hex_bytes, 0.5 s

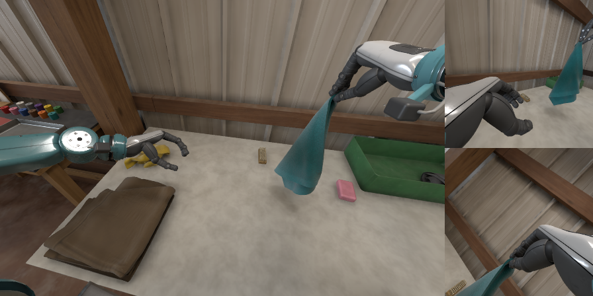R 233 147 331, -5 83 56, -10 -56 82, 0, tips 15 38 126, 22 49 125, 5 44 124. L -124 350 341, 75 64 -20, -38 17 -91, 40, tips 15 -20 125, 21 -75 126, 4 -74 125. Base. Head 18 42. Camera 580, 0 67 74, 100 0 0

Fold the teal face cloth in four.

85D7A27B583B986570FFF80080080080080080080080080080080080080080080095B800800800800800800800800800800800800800800
